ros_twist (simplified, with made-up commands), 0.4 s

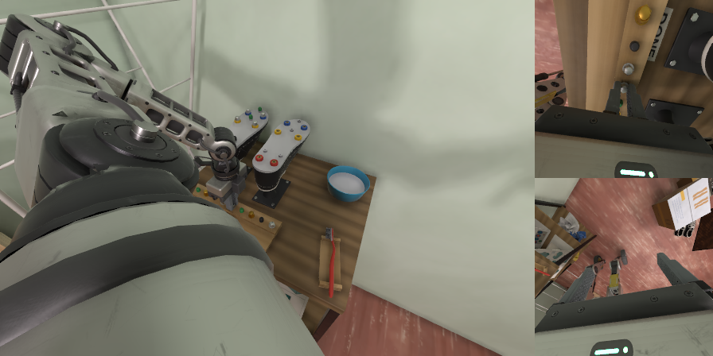R 379 -270 263, 0 0 -100, 0 -100 0, 110. L 213 467 35, 0 0 -100, 88 48 0, 12. Base. Head 58 44. Camera 84 69 530, 38 61 -69, 85 -53 0

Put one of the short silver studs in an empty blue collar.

right_twist: {linear: {x: 0.000, y: 0.000, z: 0.000}, angular: {x: 0.00, y: 0.00, z: 0.00}}
right_gripper: {position: 0.110}
left_twist: {linear: {x: 0.000, y: 0.001, z: 0.032}, angular: {x: 0.00, y: 0.00, z: 0.07}}
left_gripper: {position: 0.000}
cmd_vel: {linear: {x: 0.000, y: 0.000}, angular: {z: 0.000}}
head: {pan: 0.00, tilt: 0.00}
